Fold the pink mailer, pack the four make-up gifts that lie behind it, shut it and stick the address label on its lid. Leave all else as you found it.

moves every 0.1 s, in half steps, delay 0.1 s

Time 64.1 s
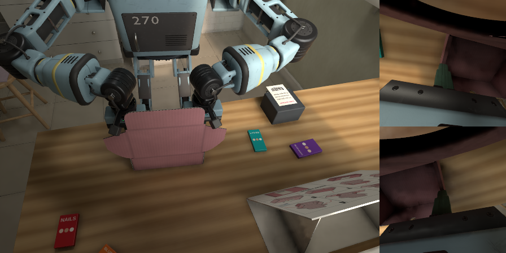C550 R454649362500600500401500486000e381591385 L509648368499600500401499488000e575584405

R446458499498488499519 L538468523498504499530
R415456497493480497500 L561474536494508500500
R389484495491472496533 L580508551494512500540
R390504469492466494500 L590528555494512500527e583500576
R406514439490464493540 L590530553494512500534e578496583
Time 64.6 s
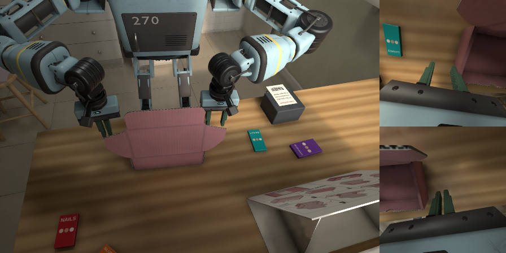C550 R433643359504600495405502468014e363586392 L524646377500600495400499495046e589582415

R434520409489466495533 L592530554494512500500e573496589
R457524391491468496533 L585530551494512500500e562496589
R472524382491468496500 L552518531
R473524380491470496519 L518504510
R472526386491470496500 L500502500500500500500
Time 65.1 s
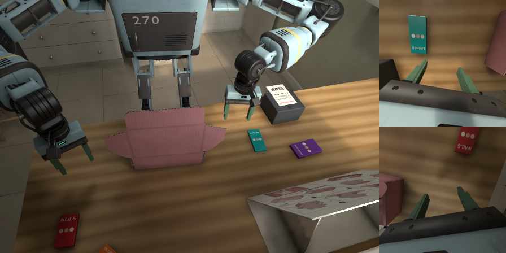C550 R419649332512599488420502440076e359585396 L543652389499599490400500504073e605581437

R475524394491472496500e555506467
R486514429493482497500
R497504471
R500500494497498501500
hold
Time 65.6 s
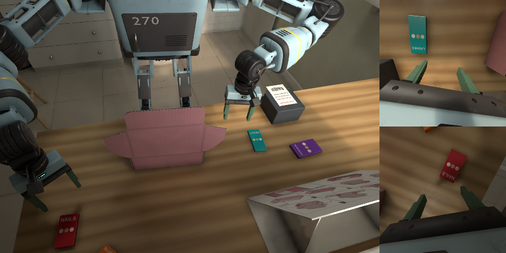C550 R414653313517598485431501427084e370587389 L543652389499599490400500504073e606581437

hold
B506500505
B520500516
B535501529
B546502538
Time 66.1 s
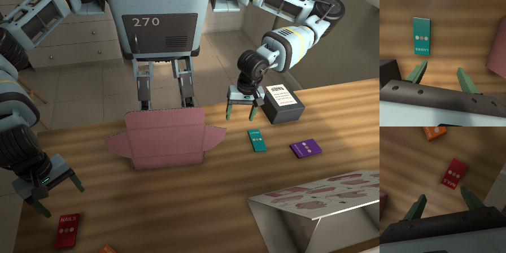C550 R420652306517597485434500425084e372587383 L547652387500599489400500501073e607581436

B550502541
B546501538
B534501529
B518500515
hold
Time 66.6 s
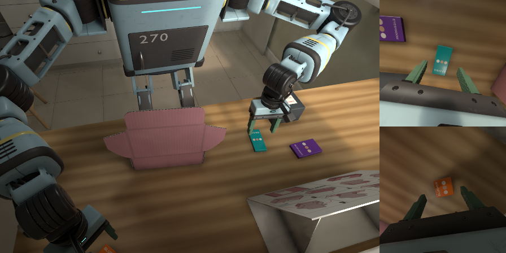C550 R449653277518598488445500417084e392587347 L563653374501600490401499487073e617581432

hold
R498498504
hold
hold
hold
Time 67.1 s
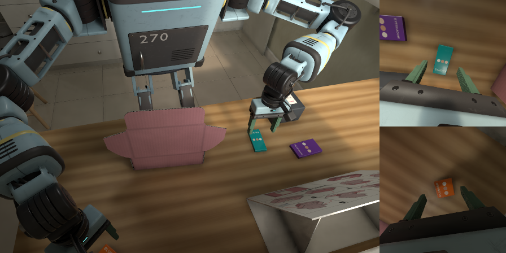C550 R449653278518598488445500417084e392587346 L563653375501599490401499487073e617581432

hold
R501540498 L500538500
R502578494 L501574498500502500500
R502576494500498500500 L500568500
R500544494498498499465 L500542500498502499465
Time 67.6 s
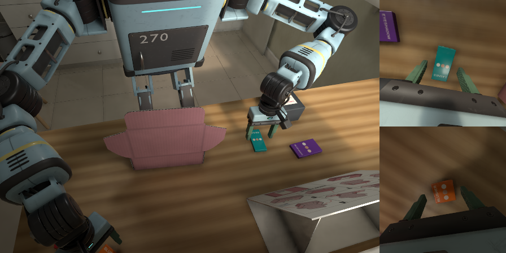C550 R449664277518598488445500417084e395592346 L563663374501600490401500488073e616585431

R498522499 L499520502
R500506500
hold
hold
hold
R500490500500500500493 L501494498500500500493
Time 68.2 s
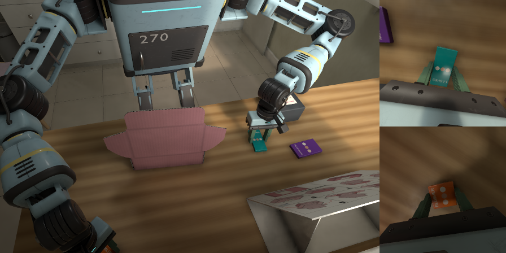C550 R449668277519597487445500416055e398595346 L563666374501599489401500489044e615588431

R500442500 L501460498
R500398500e473450493 L502422494500498500500e508462501
R499422502 L509410480501492498500
R499476502 L516416463503486499500
R500502500 L521428444502478501500
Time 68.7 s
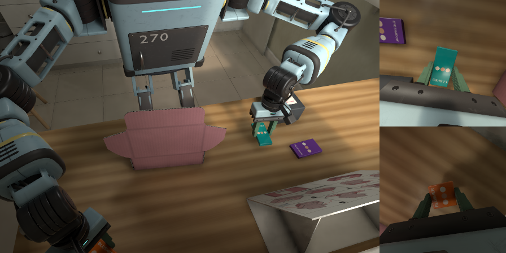C550 R449652277519597487445499416055e393587346 L564652372502599489401500486044e617581431

L523440440500476500500
L514464462500486500500
R500500500 L505488487
hold
hold
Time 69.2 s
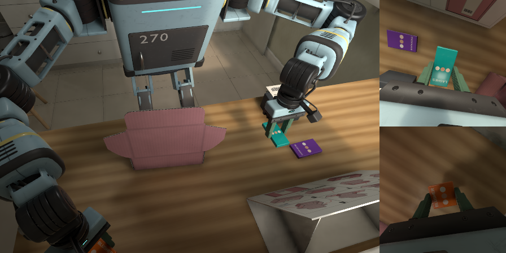C550 R449653277519597488445500416055e393587345 L569639362503599490404500472044e615577426

hold
hold
B495500496
B483500487
B468500474
B456500464
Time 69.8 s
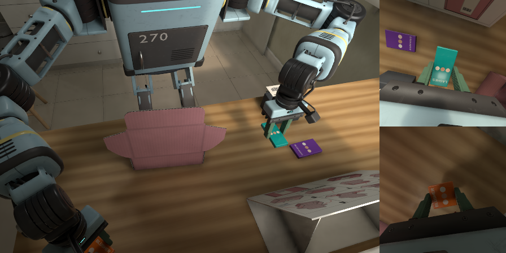C550 R446653279518598488444500417055e391587350 L567640362502600491404500474044e614577427

B451499460
B453499463
B463500471
B479500482
hold
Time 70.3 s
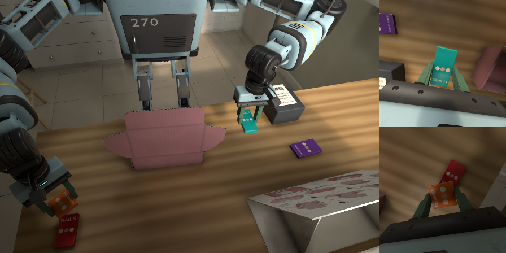C550 R416652310517597484433500425055e371587385 L547639375502599489401500487044e603577431

hold
hold
hold
hold
hold
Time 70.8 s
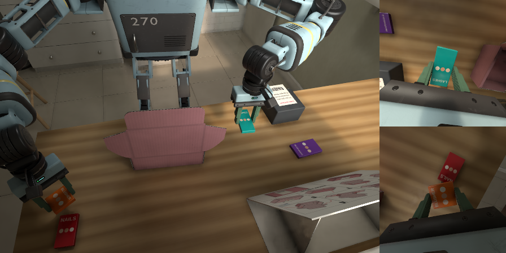C550 R414653311517597485433500426055e370587387 L546640375501599490401500488044e602577431

hold
hold
hold
R502490536500514500500
R505482570500528500500
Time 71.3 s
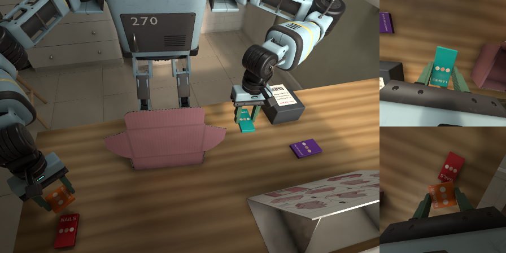C550 R414653311517597485433500426055e370587388 L546640375501599490401500488044e602577431

R505478587500536500500
R506476598500540500500
R508474605500544500500
R508472610501544498500e451484540
R508472610503544499500e459482535
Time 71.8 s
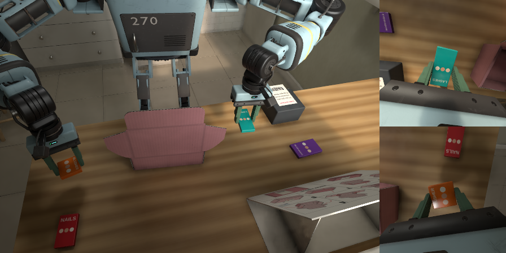C550 R415647335510597479412499453055e353585399 L546640375501599490401500488044e602577431

R507472607503544499500e468488530
R506478589502538501500
R503488549502522501500
R502496516
hold
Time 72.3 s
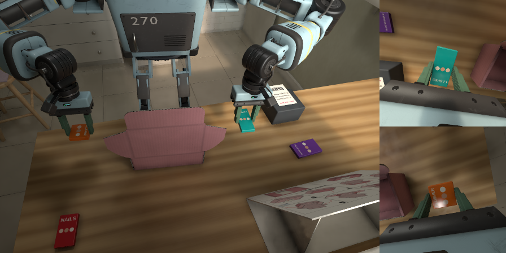C550 R417640359503597477401500486055e345583405 L546640375501599490401500488044e602577431

hold
hold
R555500504
R611500505
R635500505e599520420
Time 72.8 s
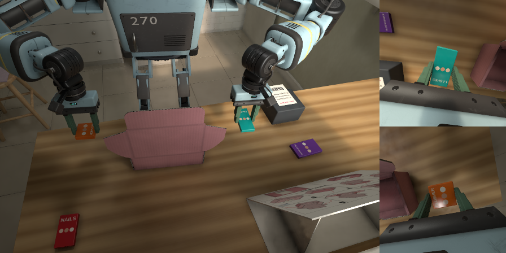C550 R425640360503598478401500486055e348584403 L545639375501599490401500488044e602577431

R634500507e606514428
R630500507498500499500e613516439
R626504505e614516451
R615526505e607522467
R595552506e589532483
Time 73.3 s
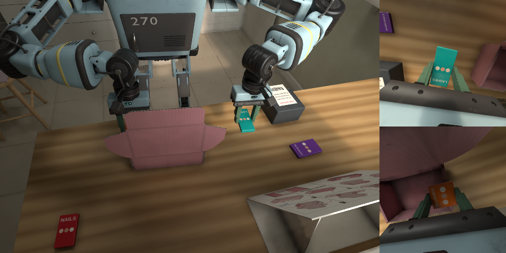C550 R461641362503597478401500486055e379589384 L545640375501599490401500488044e602577431

R553584503e551546502
R515604500e518552514
R498588499e502542516
R496560500500500500515e500528511 L490500498
R497530501500500500500e498512506 L446500490
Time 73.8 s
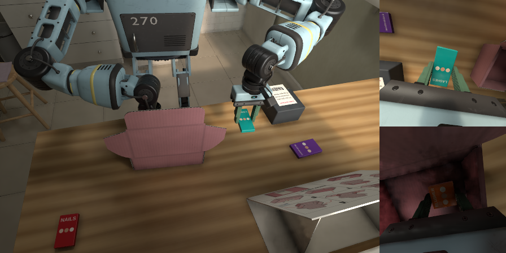C550 R471662363503597478401500486055e392600384 L545640375501599490401500488044e602577431

R497502501 L397500482
R497450497 L373500477
R496404498 L370502478e410510414
R484386502 L372500479e403506420
R463396500498500499500 L377504478e399510431
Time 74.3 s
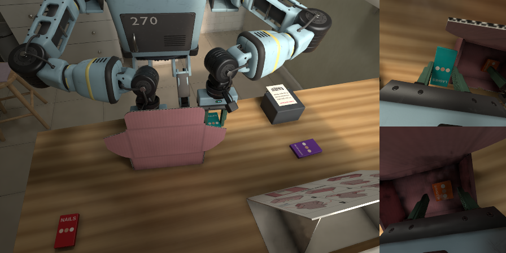C550 R470651363503597477401500486070e391597383 L516640369501599490401500488044e586580413

R427426498496500500500 L387528480e403522446
R398452494494500500503 L407554484
R385470495494500500500 L447588493
R383472494494500500500e389470551 L484602497497500501500
R385476489494500500500e394468560 L503588499
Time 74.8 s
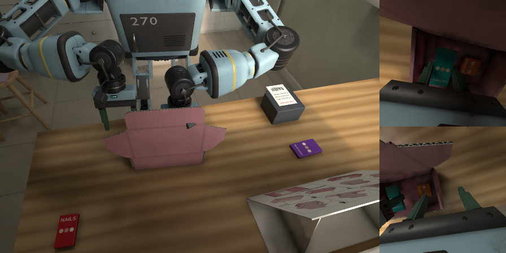C550 R445635361504596472401500486073e370587387 L492654365501600490401500488044e562587400

R393482476494500500500 L504560500498500499515
R419502444492500499500 L502530501
R451522410492500499500 L500500500
R474534391493500501503 L503450499
R485536385493500501500e529510478 L507402499e519446491
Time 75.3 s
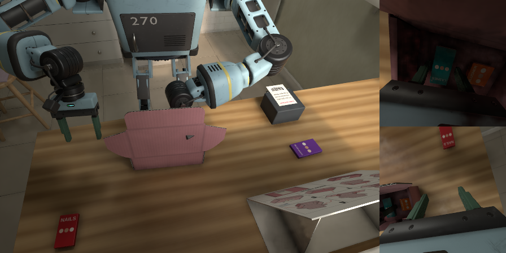C550 R424635346505594465401501486073e351583400 L492663365502599489401501488059e560594401

R489538387492500499500e535510474 L522388505502508501500e534434497
R487538386492500499500e542516472 L545404512502518501504
R489540387492500499500e550518469 L581446519500528500500
R491538388491500501500 L607488524500536500505
R492536390491500501500 L615508525502540501500
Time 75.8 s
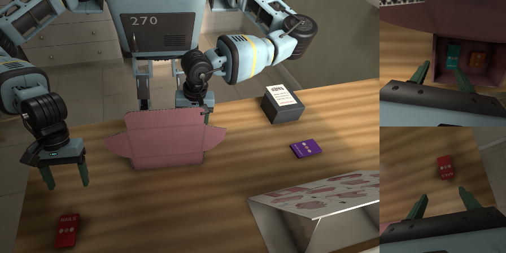C550 R420646314506591460401500486076e362586392 L506641368499599489400500504066e573581404

R492532397492500499503 L613510521502540501504
R494522432494500500500 L614510513500540500500
R499510476 L618514502501542498503e567486572
L623514496501542498500e557484570
L623514491500542500503e549490569
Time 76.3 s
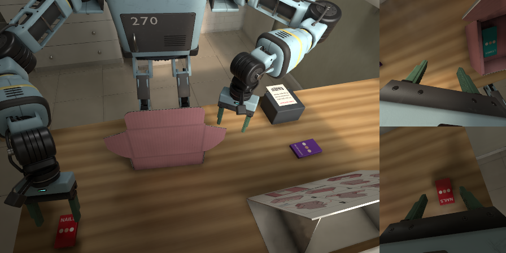C550 R419652296506589455401500486079e375590386 L538644372496599490409500542073e597579425

L621516490502542501500e539494562
L622516489500542500503e531492554
L620514488498544499500
L622514489500544500503
L622514489500542500500
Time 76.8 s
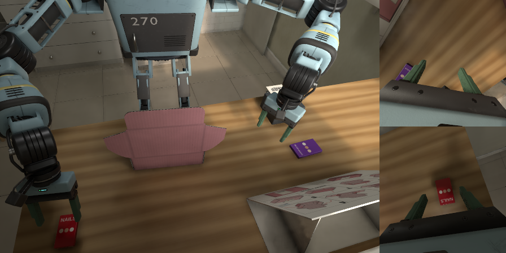C550 R419652296506589455401500486079e375591386 L572648370492599493434500575082e607576441

L620516488498542499504
L619516490498542499500
L615514490498540499500e497502492
L577510493501528498500
L532504496501514498500
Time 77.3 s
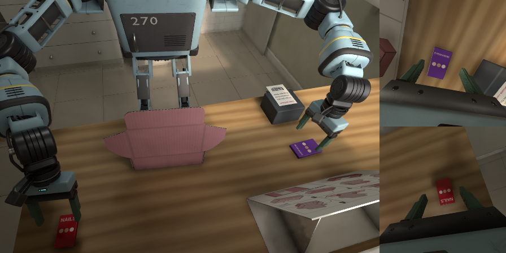C550 R419651296506589455401500486079e375590386 L605652367490599496466500594086e608578444

hold
hold
hold
hold
R497544492500498500500 L500538500
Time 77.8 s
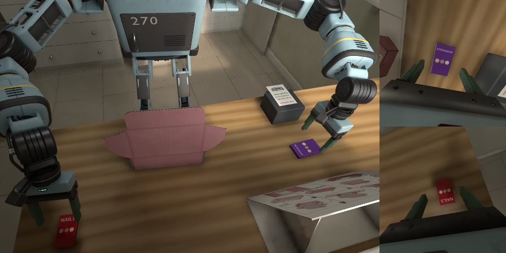C550 R419652296506589455401500486079e375590386 L606653367490599497469500595086e608578443

R495584485500496500500 L497574501500502500500
R498582490 L497572501500504500500
R500550496498500499464e518516499 L498544499498502499465
R497524501 L500522500
R499506502500500500500
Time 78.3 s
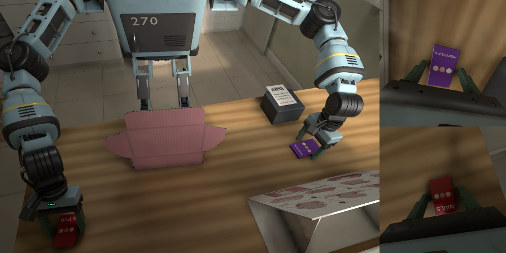C550 R419667294508589455401500484066e382597386 L606667367490599497471500596071e606583440

R500506500500500500512 L498494499
hold
L500498500
hold
L500500500500500500504
hold
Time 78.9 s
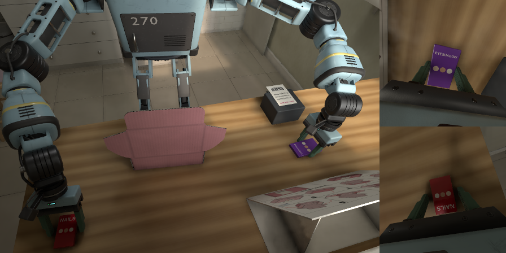C550 R418667294508589455401501484071e381597386 L606666367490599497471500596057e606584440

R500498500
R500496500500500500472
hold
hold
hold
hold
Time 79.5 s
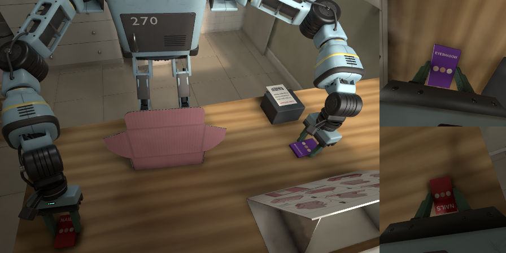C550 R419667294508589455401501484049e381597386 L606666367490599497471500596057e606584440

hold
R499478502500500500493 L498478499
R501432507 L496432500500496500500
R500408526500500500504 L479410504500486500500
R498432560 L452434510502468501500
R499462584502502501500e425478533 L433460511502456501500
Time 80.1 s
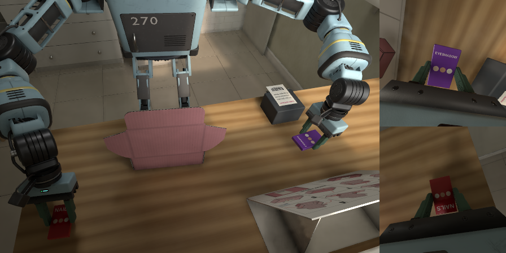C550 R419653299508589455401500484049e374592387 L602653368491599496463501593057e608579444

R499474600e425482540 L422472510502448501500
R499478610e427486545 L415480512502442501500
R498482618e434490548 L411484515500440500500
R499480617500502500500e443490548 L412482513500440500500
R500480617e451490544 L412482513502440501500
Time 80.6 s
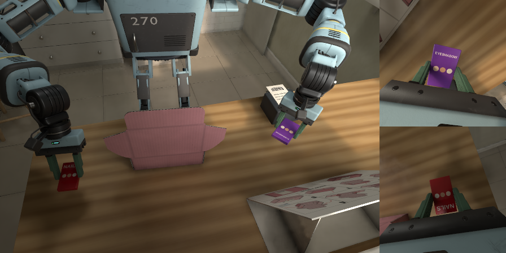C550 R418645328507589455401500485049e354587398 L579646371494599491421501562057e609577446

R500484617e456490542 L412484513502440501500
R499482617502502501500 L410482512500440500500
R499484610 L410480512500440500500e480496459
R500490567 L414482514500442500500e475496452
L422484510500446500500
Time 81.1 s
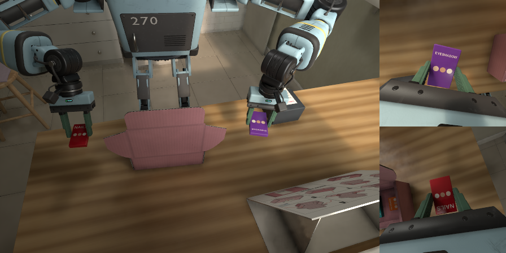C550 R417640358506589454401500487049e342585410 L555641374499599489400500509057e606576438

R502504501 L449492507502466501500
L481498503502486501500
L497500501
hold
hold
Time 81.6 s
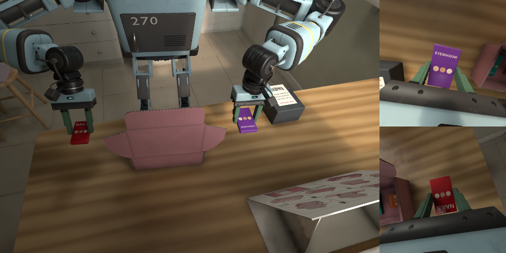C550 R417640359506589455401500487049e341585411 L546639375501600490401500488057e602577431

hold
L452500491
L403500483
R498500499 L383500479e431508417
L383500479e426506423
L387498480e417506428
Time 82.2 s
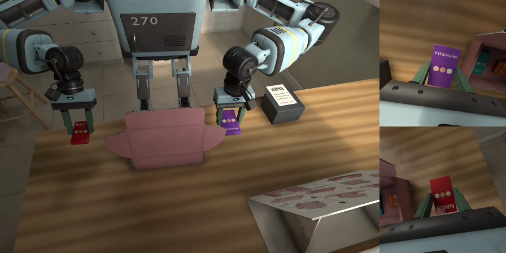C550 R417640359506589455401500487049e341585411 L529640372501600490401500488057e592579419

L387500480497500501500e412508435
L387506480e408510441
L395516482e410514451
L427552487
L464588493
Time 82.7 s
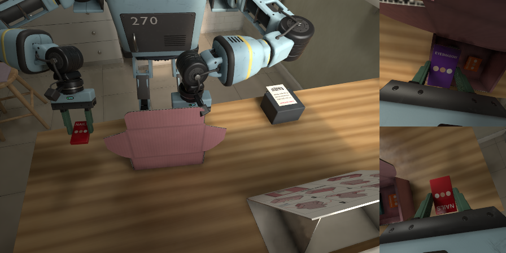C550 R417640359506589455401500487049e341585411 L498641366501599490401500488057e568581401

L488590497
L500572500
L502544501
R506500500 L500522500500500500515
R549500503 L502508501
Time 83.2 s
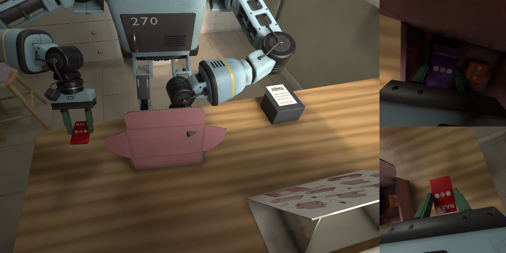C550 R417640359506589455401500487049e341585411 L493661365501599490401500488057e561592401

R594502505 L502494501e501490498
R613502504 L503450499e507466494
R615500505 L503402499500502500500e515448491
R612500506e603522435 L516386504499514502500e531440498
R614502507e608518444 L529390508497528503493
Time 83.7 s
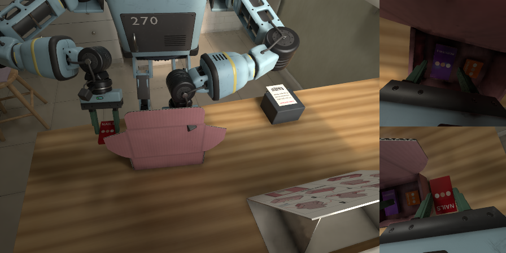C550 R440640360505589455401499487049e360591395 L493651365501599490401500488072e563586400

R615502505e611518453 L548402509494544504500
R608514507e605522466 L562422513493556506496
R576548504e575532488 L567428515492562508500
R543582501e541542506 L565428515492562508495
R515586500e513542514 L565430515492562508500
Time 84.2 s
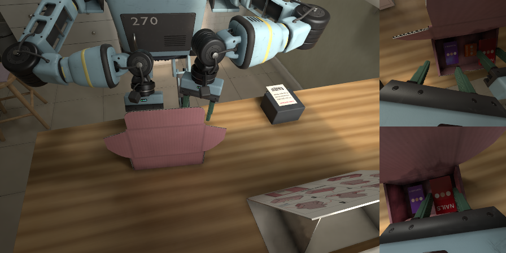C550 R469645362505589455401499487049e388598384 L507625368491598485405496532062e582573408

R502570501e501532513 L564432514492562508496
R497544501 L559440505492562508500
R497522501500500500515 L550452491493562506496
R498508499 L532474461493562506500
R498496499 L513498434491562507495
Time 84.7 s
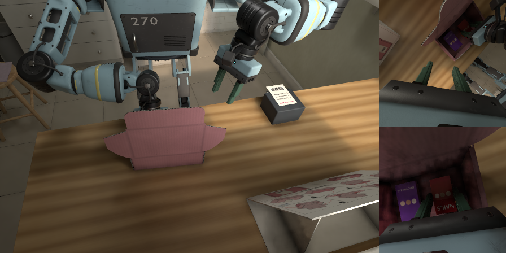C550 R471661363506589455401500487055e390605387 L523608370476596487440495580049e597568423

R500450500 L498514417491562507500
R501402498500496500500e495454481 L493520414491558507500
R500384500502484501500e488436477 L494514448494536504500
R497384501503472503495e480432481 L498506484
R499390502503456503500e471434488 L500500500498502499500
